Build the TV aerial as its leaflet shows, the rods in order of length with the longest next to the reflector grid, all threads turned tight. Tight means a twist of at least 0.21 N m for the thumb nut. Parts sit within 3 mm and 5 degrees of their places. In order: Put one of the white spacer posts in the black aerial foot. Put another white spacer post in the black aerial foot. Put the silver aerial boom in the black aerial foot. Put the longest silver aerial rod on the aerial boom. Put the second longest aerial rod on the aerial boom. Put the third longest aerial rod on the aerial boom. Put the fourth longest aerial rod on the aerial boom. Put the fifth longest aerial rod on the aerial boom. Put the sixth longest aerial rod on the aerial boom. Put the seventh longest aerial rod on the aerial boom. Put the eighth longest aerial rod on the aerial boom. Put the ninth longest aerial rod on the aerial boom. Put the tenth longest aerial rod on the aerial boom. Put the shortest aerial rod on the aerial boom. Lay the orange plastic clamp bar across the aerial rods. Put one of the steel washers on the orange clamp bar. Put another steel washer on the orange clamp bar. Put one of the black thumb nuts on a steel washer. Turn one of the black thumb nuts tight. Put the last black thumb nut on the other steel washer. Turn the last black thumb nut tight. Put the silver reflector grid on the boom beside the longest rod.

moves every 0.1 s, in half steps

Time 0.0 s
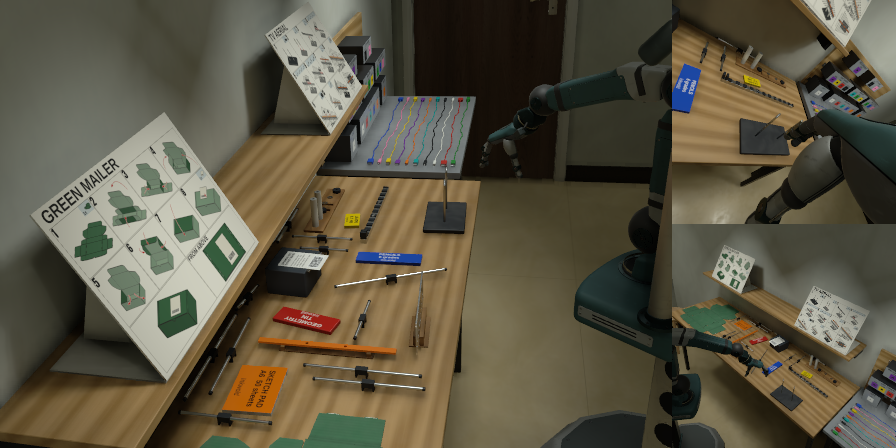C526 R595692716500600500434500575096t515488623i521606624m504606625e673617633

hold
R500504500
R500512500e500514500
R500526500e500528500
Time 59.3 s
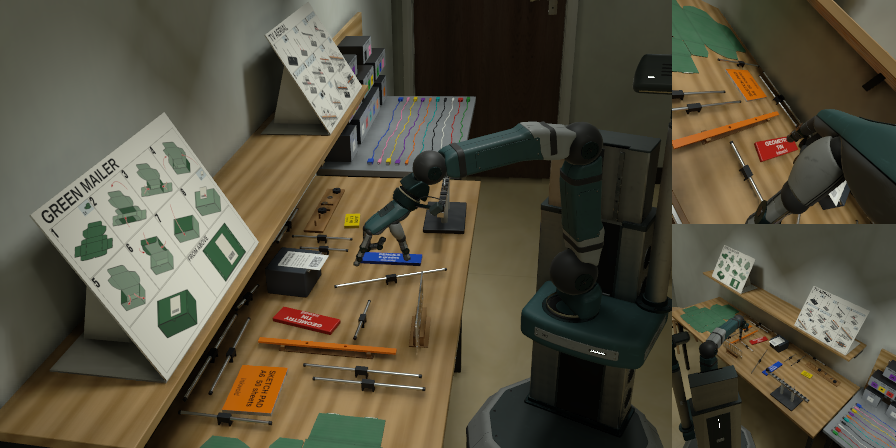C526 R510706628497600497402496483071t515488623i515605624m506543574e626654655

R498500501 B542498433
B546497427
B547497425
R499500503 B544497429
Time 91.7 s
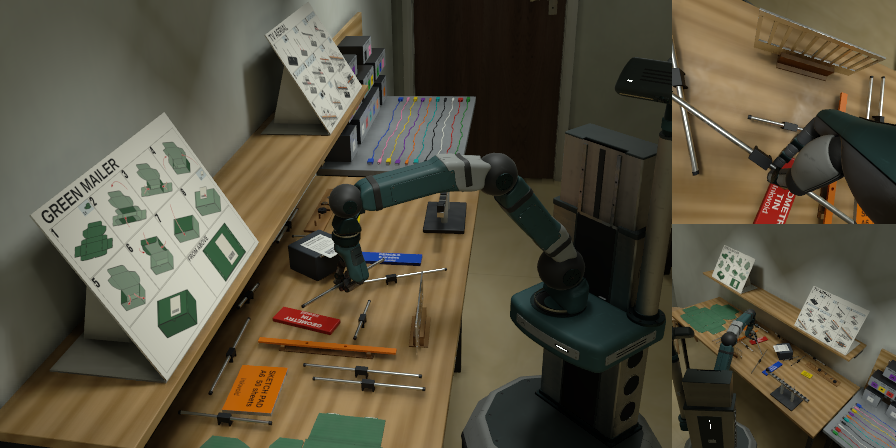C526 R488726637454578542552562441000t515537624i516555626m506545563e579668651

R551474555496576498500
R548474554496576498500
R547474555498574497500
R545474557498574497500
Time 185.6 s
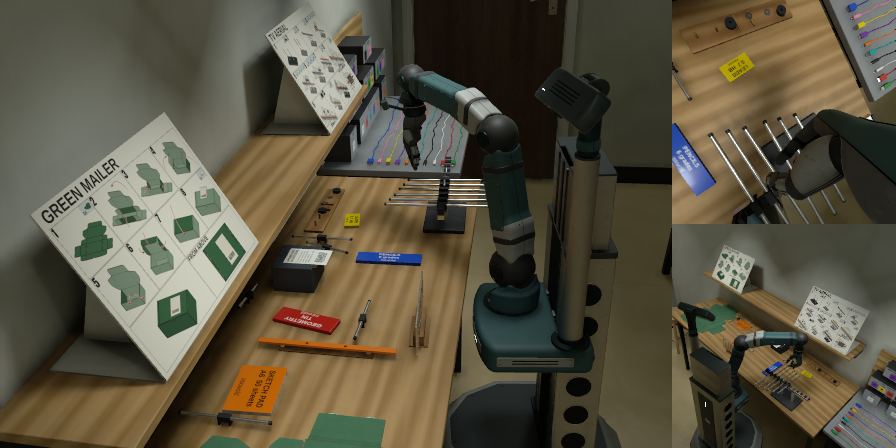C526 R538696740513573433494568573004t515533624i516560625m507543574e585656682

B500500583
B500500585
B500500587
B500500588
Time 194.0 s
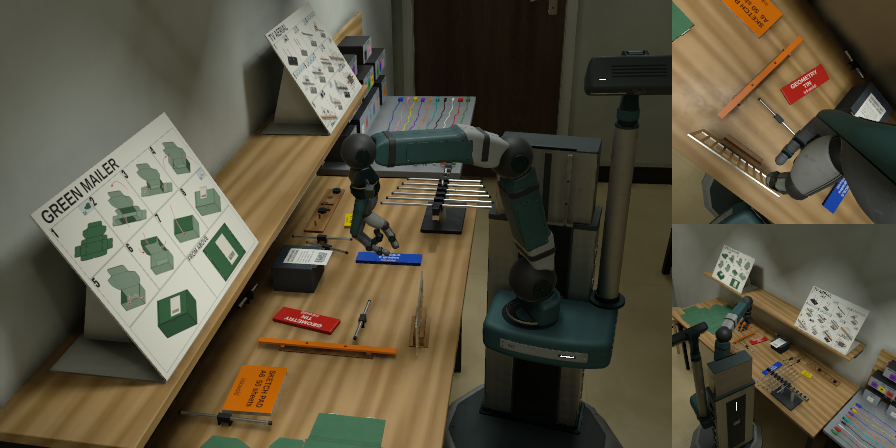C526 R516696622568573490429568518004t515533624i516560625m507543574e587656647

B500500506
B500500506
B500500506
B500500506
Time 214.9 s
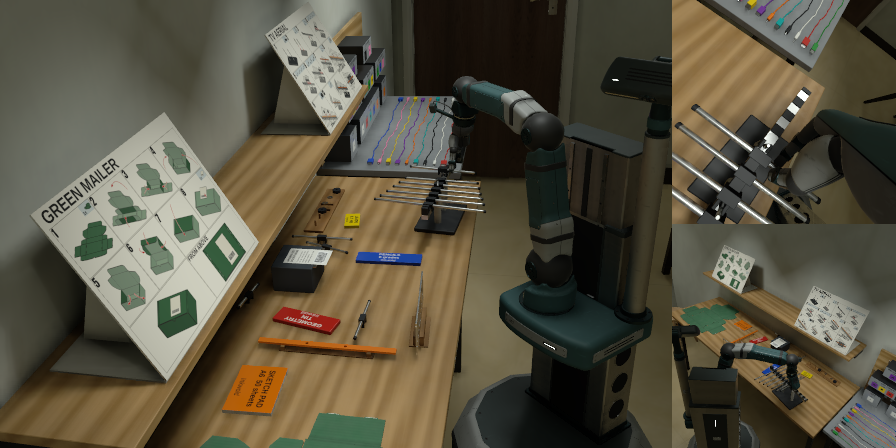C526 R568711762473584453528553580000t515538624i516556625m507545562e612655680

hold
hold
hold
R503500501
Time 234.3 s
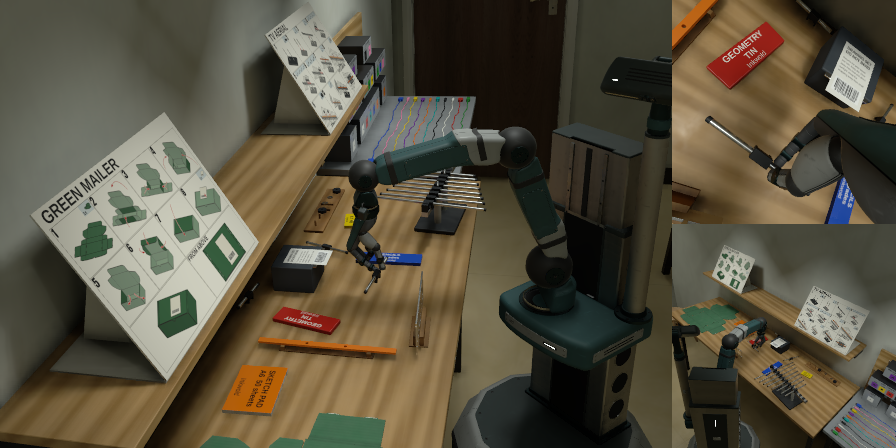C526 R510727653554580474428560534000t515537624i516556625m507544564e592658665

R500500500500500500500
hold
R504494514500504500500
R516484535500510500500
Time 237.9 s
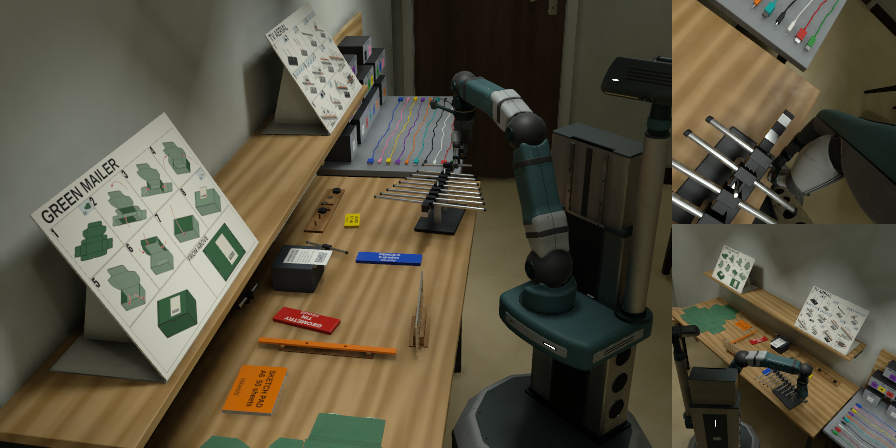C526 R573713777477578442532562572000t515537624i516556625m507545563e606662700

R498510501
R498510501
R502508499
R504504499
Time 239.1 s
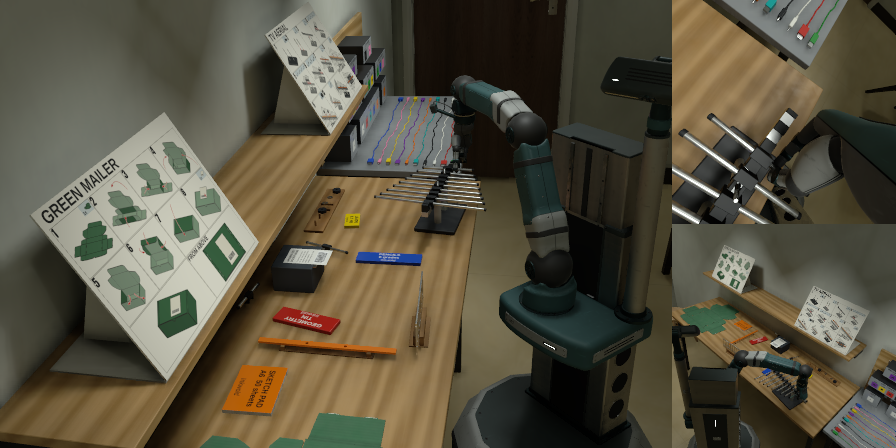C526 R573716777477578442532562572000t515537624i516556625m507545563e607662700

Rt500503499i500497499
Rt499500500i500499500
Rt500498500i500502500
Rt500498500i500502500
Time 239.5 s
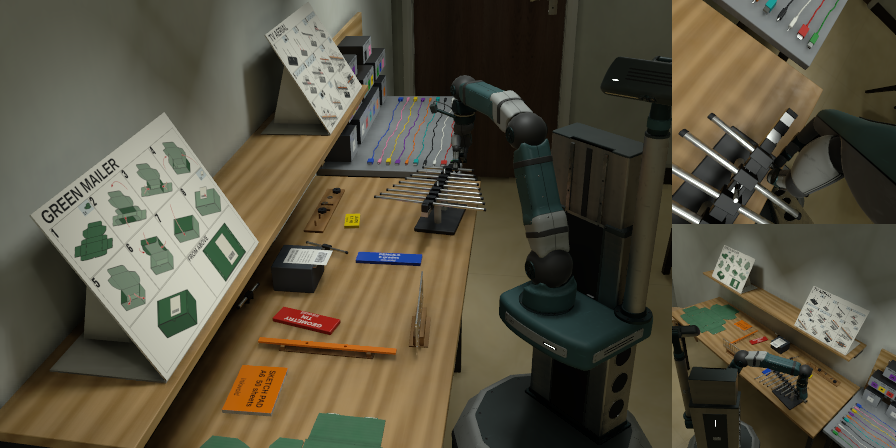C526 R573716777477578442532562572001t515535624i516557625m507545563e607662700

hold
hold
R503488508500502500500
R508468519500504500500
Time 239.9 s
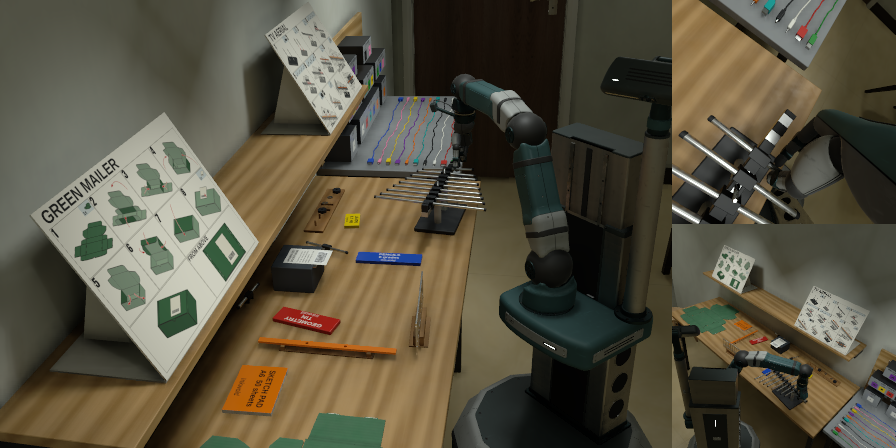C526 R573714778476579443533562571002t515535624i516558625m507545563e607662700

R488454522i499501500m500500501
R447450514506498501500t500499500i499502500m500498504
R405462498509494503500m500497505
R382478485512494504500m500499505
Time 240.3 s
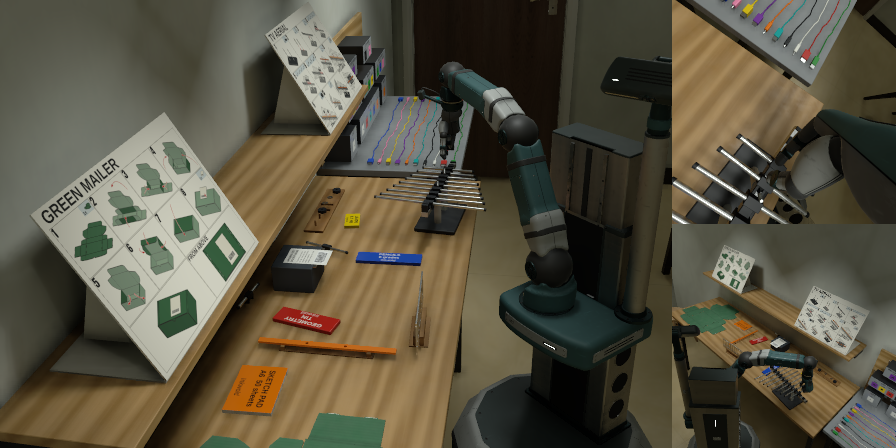C526 R561705780476581446531559574002t515534624i516560625m507543567e603665704

R376498477512494507500i500501500
R376512470512496507500m499500502
R383524458510498508500m499500502
R387536450507500507500m500500502
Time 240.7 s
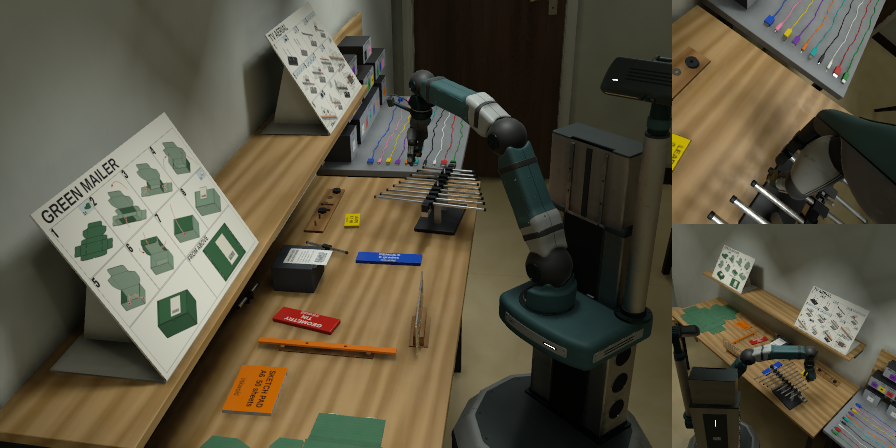C526 R536708773474583451526555579003t515534624i516561625m506543570e595665702

R395546440504502507500m500500502
R402556433503504508500t500499501m500500502
R412558426502504506500m500500502
R421556425498506504500m500500502
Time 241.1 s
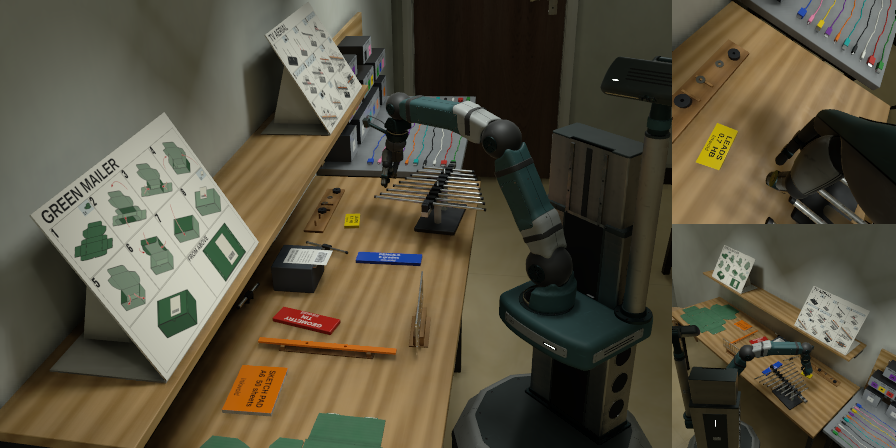C526 R517719759469582453525555580004t515533625i516561625m506543572e590664696

R426554425497506502500m500500502
R426552422496506501500m500501502
R424550416494506499500
R424548409493508497500
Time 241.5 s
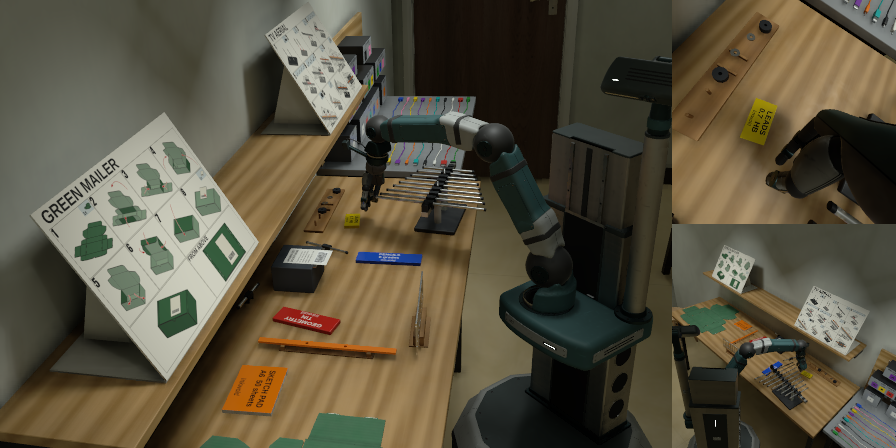C526 R501730743467581451529558576004t515533625i516561625m506544574e585665692

R428544406492510496500
R433538410493512493500
R440532417493512493500
R448524426494512492500
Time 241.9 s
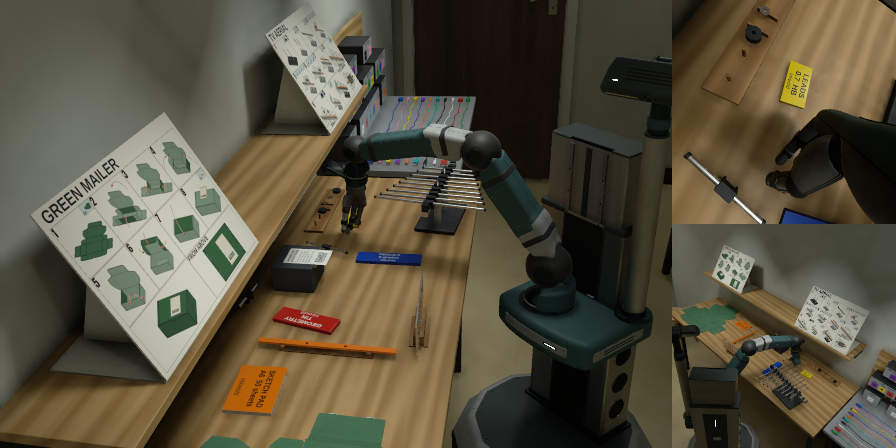C526 R488738725467580449538560570004t515533625i516561625m506544575e577668688

R462516439496510493500
R472512454497508495500
R480506470498506497500
R491502487
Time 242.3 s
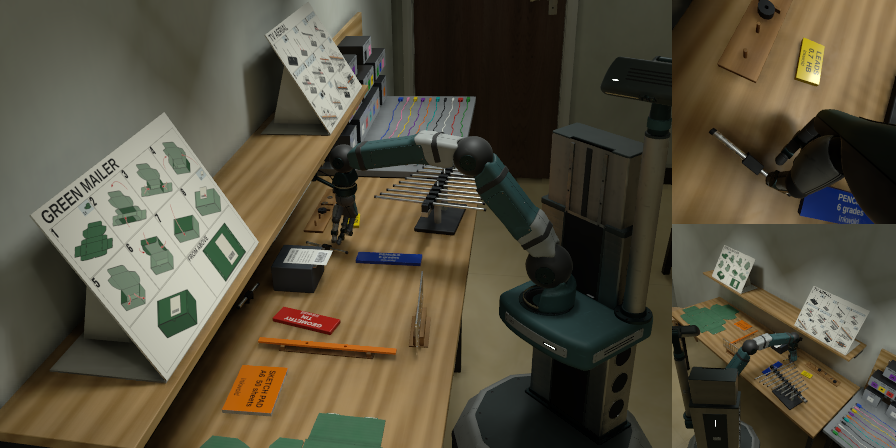C526 R482740716467580450544560567004t515533625i516561625m506544575e571670686

hold
hold
R500500500
R498506497500498500500
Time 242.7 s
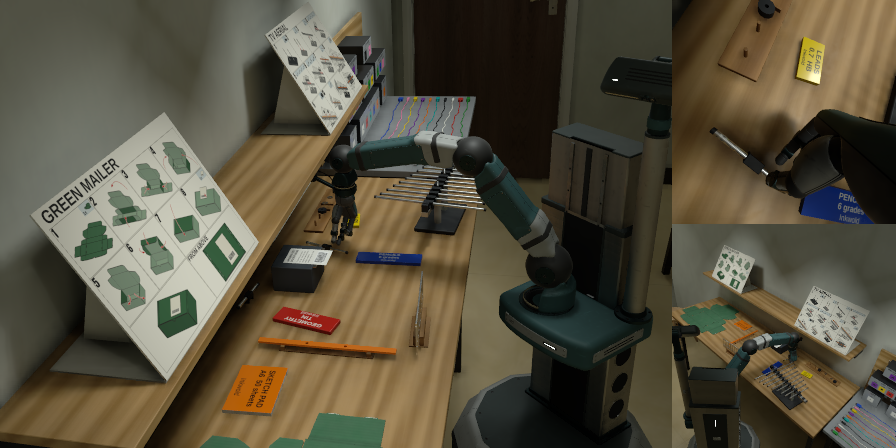C526 R482740716467580450544560567004t515533625i516561625m506544575e571670686

R494514492
R491520487500496500500
R491520487
R493516490500498500500
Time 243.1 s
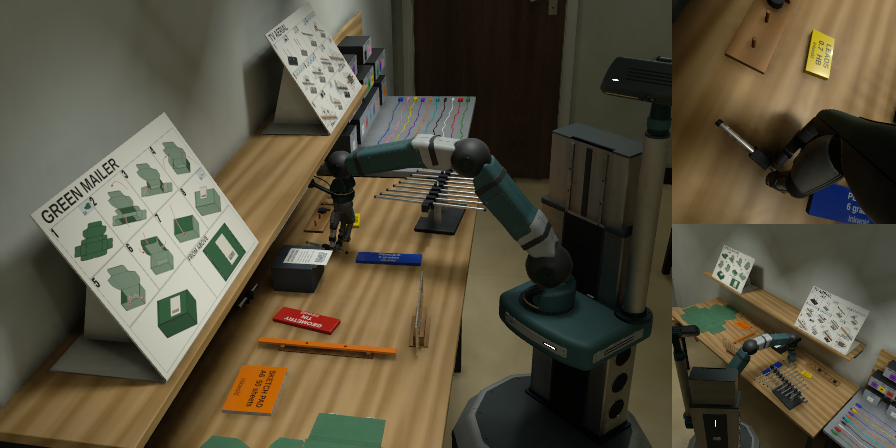C526 R481744714468580449542560568004t515533625i516561625m506544575e570671686

hold
hold
hold
Rt500506499i500496500
hold
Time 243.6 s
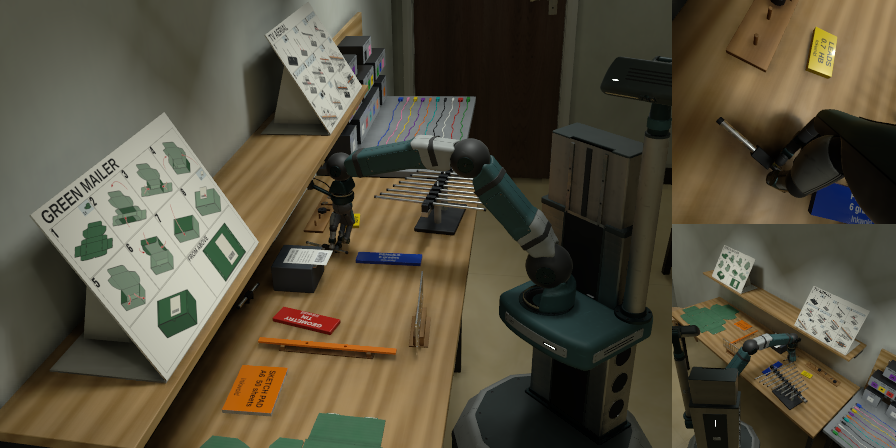C526 R480744714468580449542560568001t515535624i516559625m506544575e570671686

Rt500506500i500496500
Rt500499500i500497500
Rt501502499i501496499m500500499
Rt501507497i501493497m500500497
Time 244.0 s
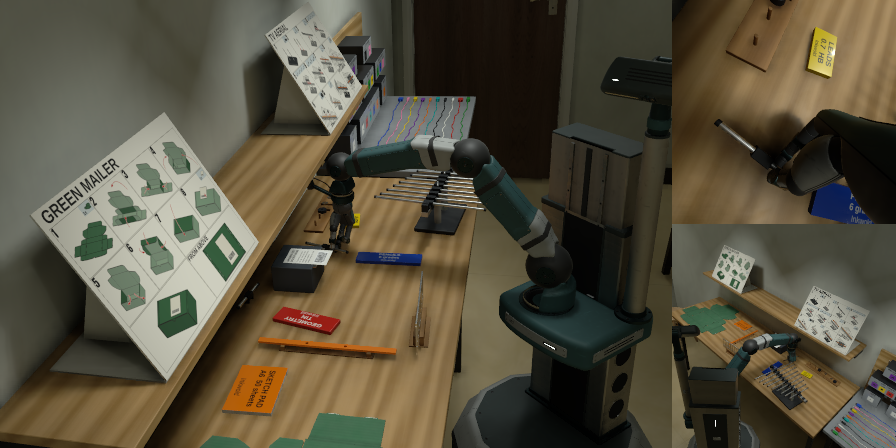C526 R480744714468580449542560568000t515536624i516556626m506544574e570671686

R502490499
R506470498501500502500t501508498i501494498m500500497
R521454496502498506500m500500497
R540450492504496509500i501493498m500500497
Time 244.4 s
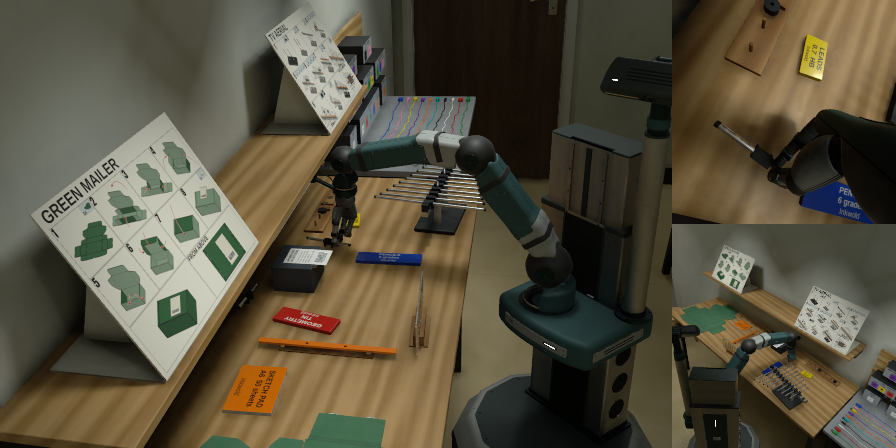C526 R483738713467580449540561569000t515538624i516556625m507544570e573669684

R555450489505496511500m500500497
R559452492505496511500
R554458495504496509500m500500497
R545466499503496505500
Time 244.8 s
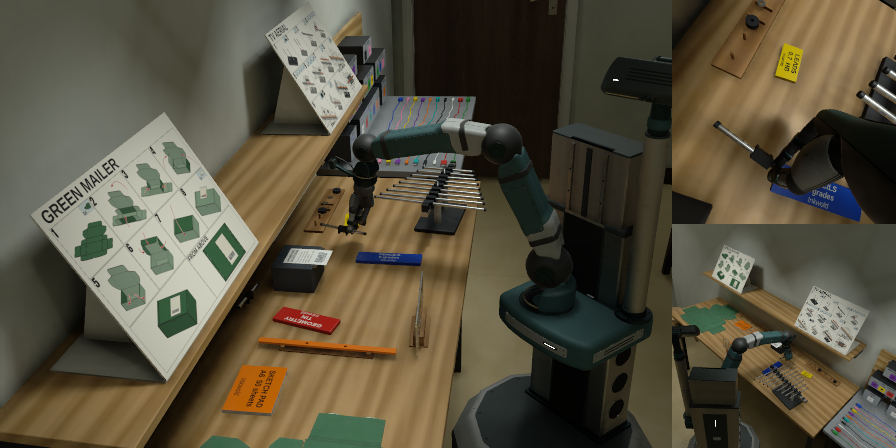C526 R494729711462579451533561572000t515538624i516556625m507544567e587661679

R531476499502498503500
R514488500m500500497
hold
hold
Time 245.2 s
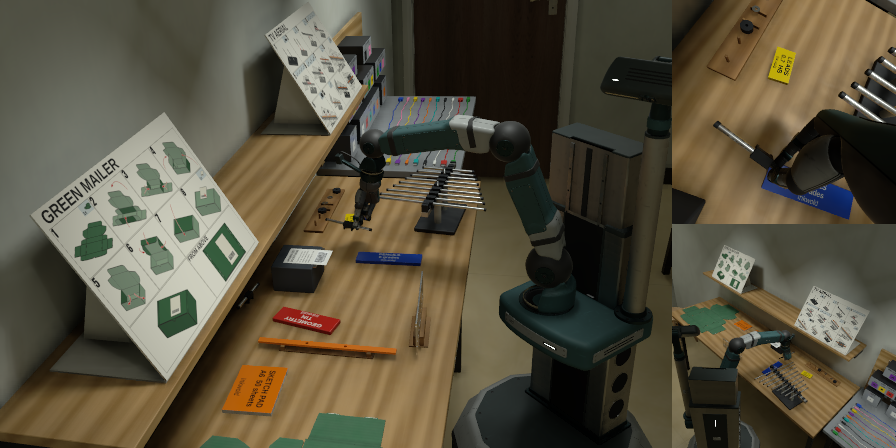C526 R497726712461579452532561573000t515538624i516556625m507544564e592659678

hold
R521482503
R543462507
R565442519
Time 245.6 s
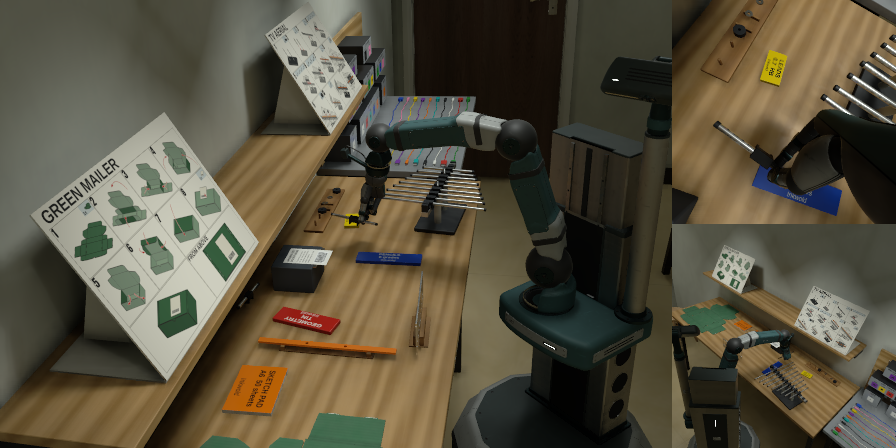C526 R503721712461579452532560573000t515538624i516556625m507544564e596658677

R579434531502500499500
R587432548501500497500
R589436558501500494500
R588448571500500493500
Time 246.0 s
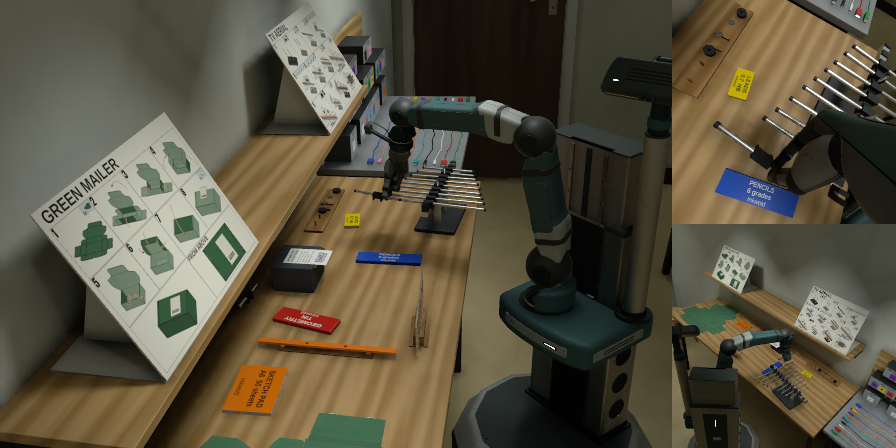C526 R521708722463580453534559573000t515538624i516556625m507544564e606655674

R588456578500500493500
R588468585498500494500
R586476592497500492500
R587484598496500493500
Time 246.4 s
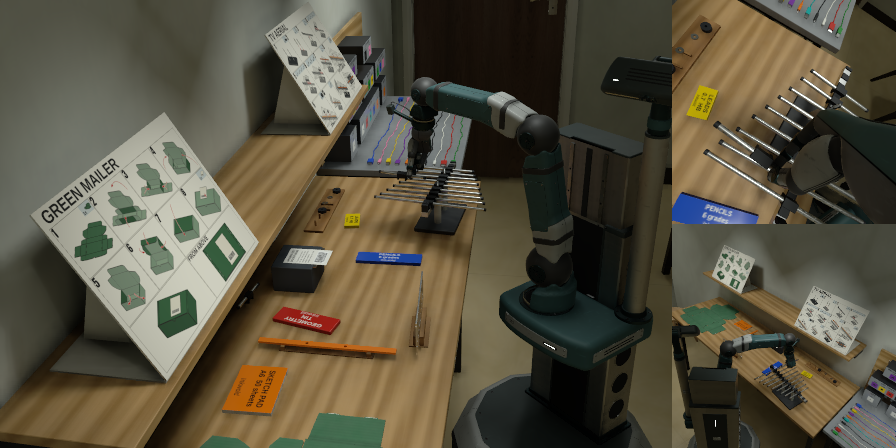C526 R538702740467581452537558572000t515538624i516556625m507544564e608655676

R584492600494498492500
R584496600494498494500
R582502601494496494500
R582506601492494496500
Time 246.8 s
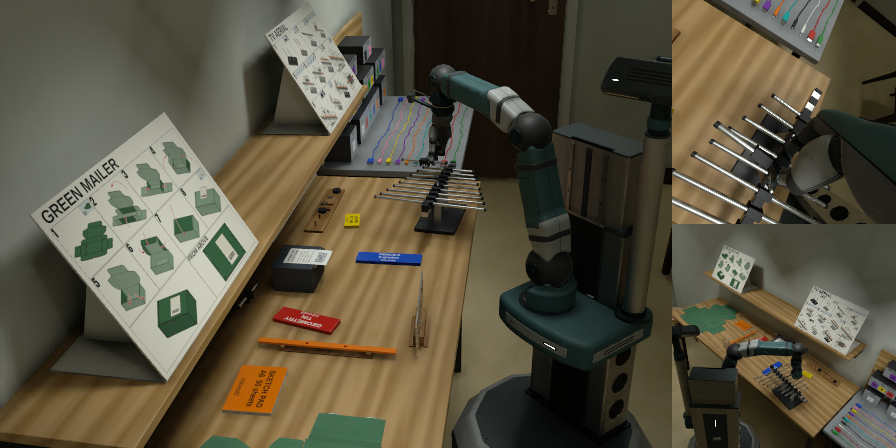C526 R556701760471580448538560571000t515538624i516556625m507544564e606657686

R579512601492494496500
R574518597491494497500
R568524587492492498500
R553532573492492498500
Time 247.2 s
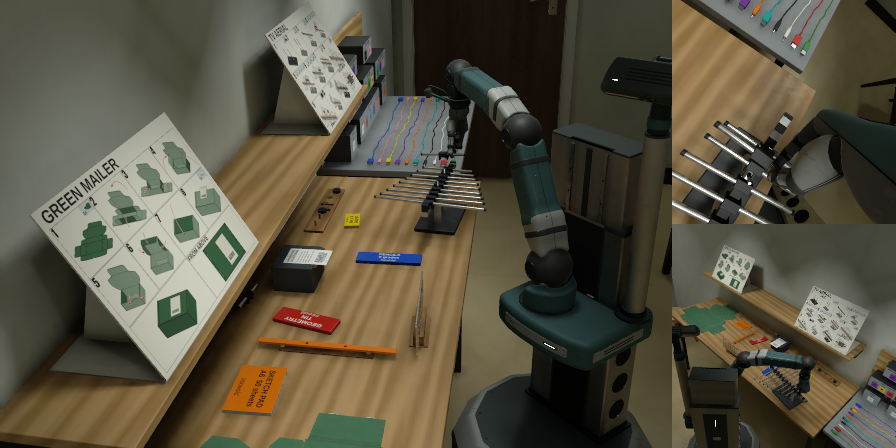C526 R571704778475577441536563569000t515538624i516556625m507544564e604663703

R541534554494494499500
R523536530497496499500
R508534512
R500524500
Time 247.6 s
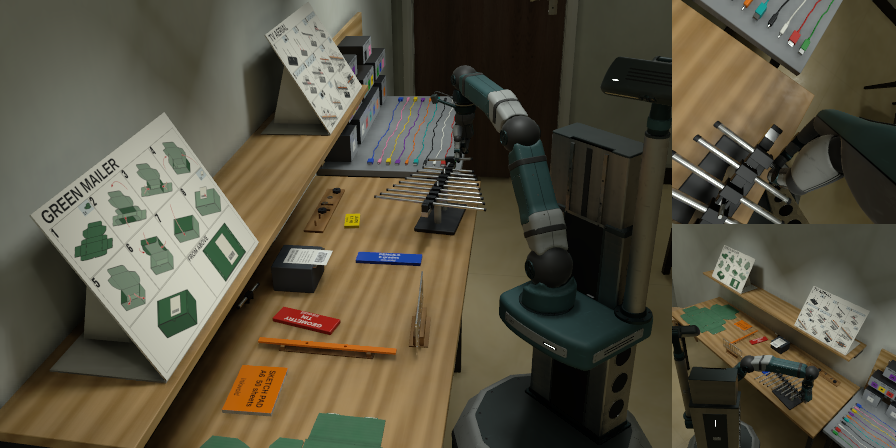C526 R575711784477576439534565568000t515538624i516556625m507544564e605667710

hold
hold
hold
R500500500
R500502500497500499500
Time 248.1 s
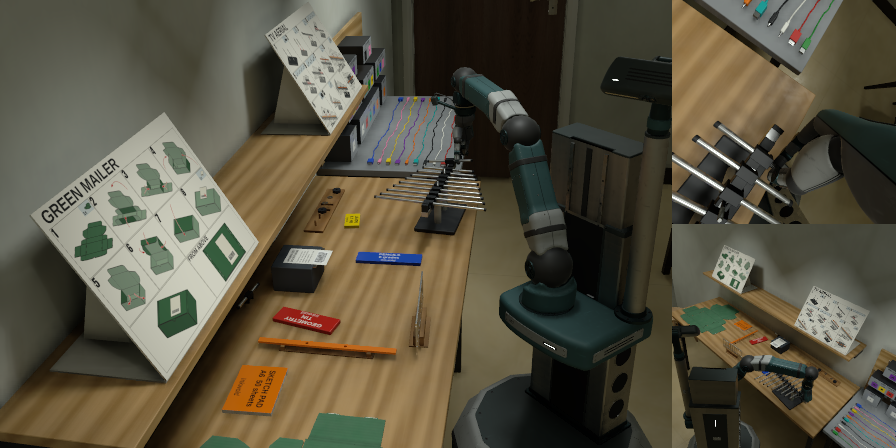C526 R575712784477576439534565568000t515538624i516556625m507544564e605667710

R500506500
R498508501
R498510501
R498510501
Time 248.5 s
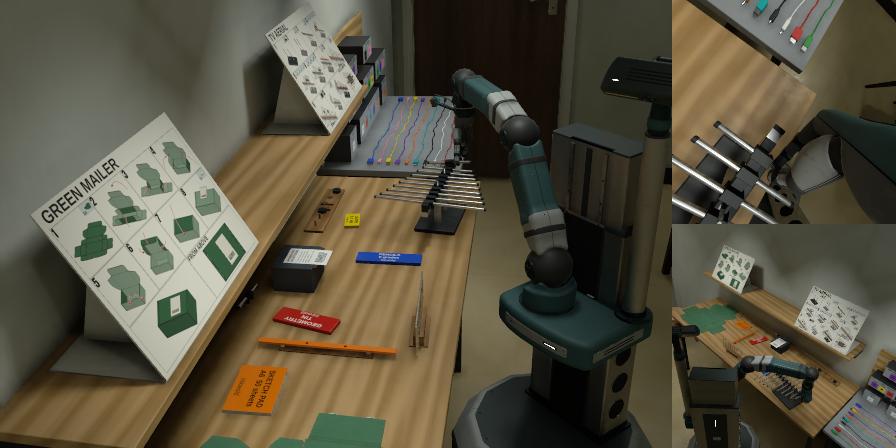C526 R575713784477575438534566567000t515538624i516556625m507544564e605667710

R500508500
R504504499
hold
R500504500
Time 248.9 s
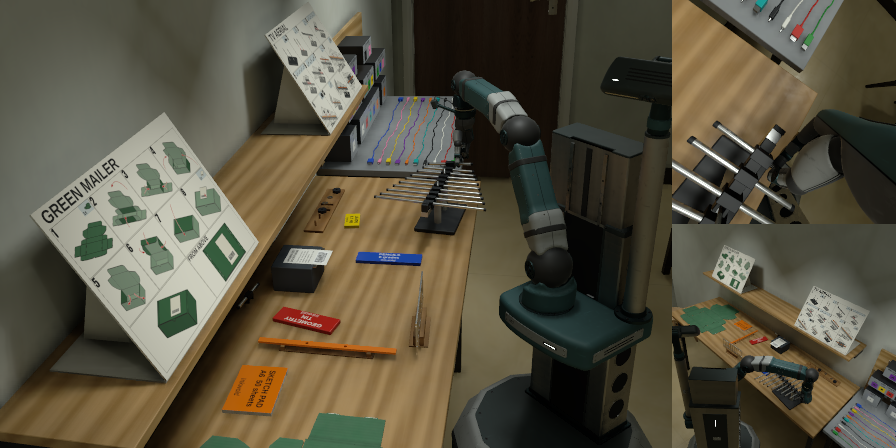C526 R575715784477575438534566567000t515538624i516556625m507544564e605667710

hold
R498502497
R501502497
hold
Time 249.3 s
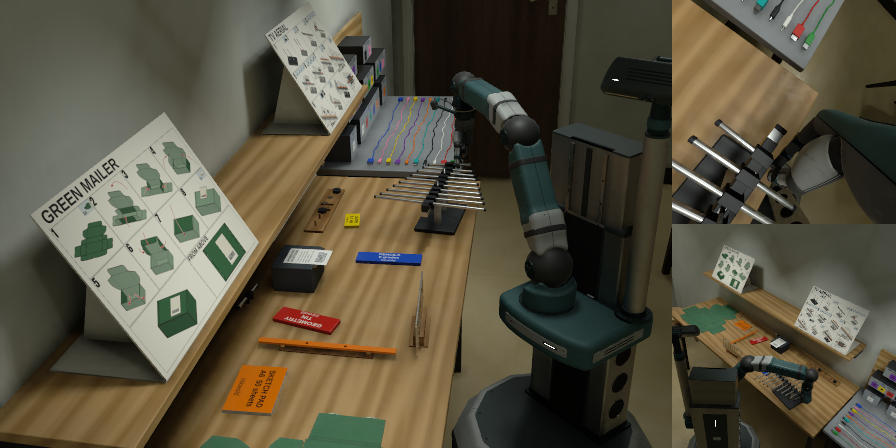C526 R575715784477575438534566567000t515538624i516556625m507544564e605667710

hold
R500500500
hold
hold
Rt500504499i500497499
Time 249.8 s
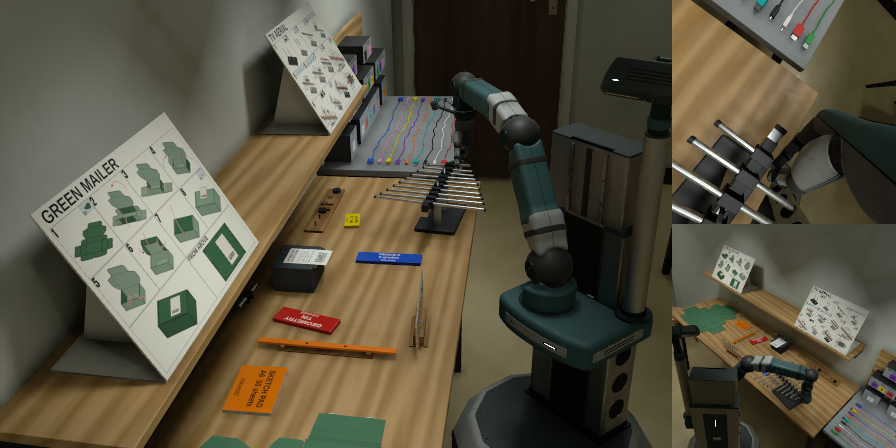C526 R575715784477575438534566567000t515538624i516556625m507544564e605667710

Rt501500500i500499500
Rt500498500i500502500
Rt500497500i500503500
hold
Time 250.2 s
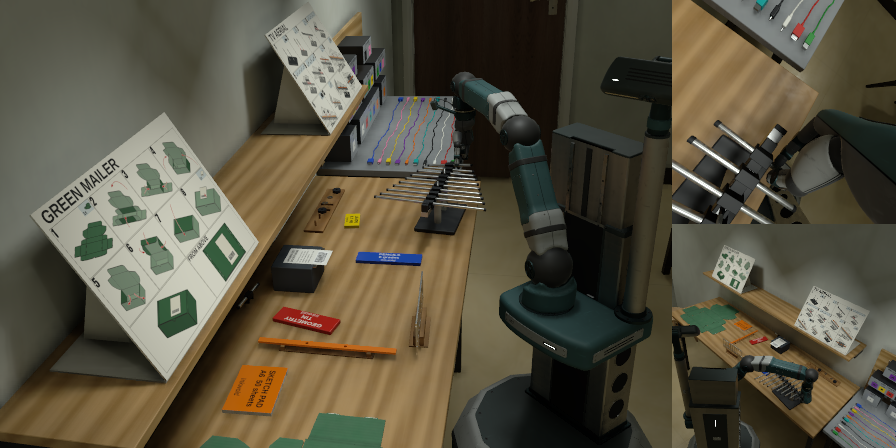C526 R575715784477575438534566567001t515535624i516558625m507544564e605667710

hold
hold
Rt500499500m500500502
R503490508
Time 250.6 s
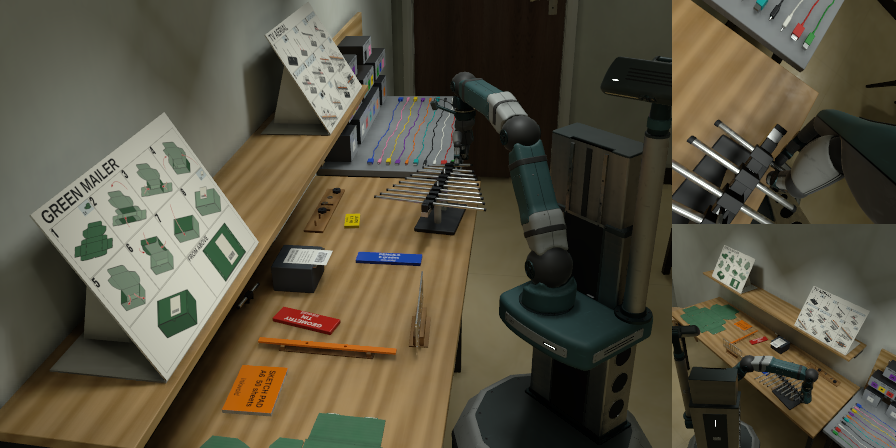C526 R575715784477575438534566567003t515534624i516559625m507544565e605667710

R506470520500502500500i500501500m500499507
R502452518500492500500m500500505
R489444495499470503500m500500503
R473450470501450504500m500500502
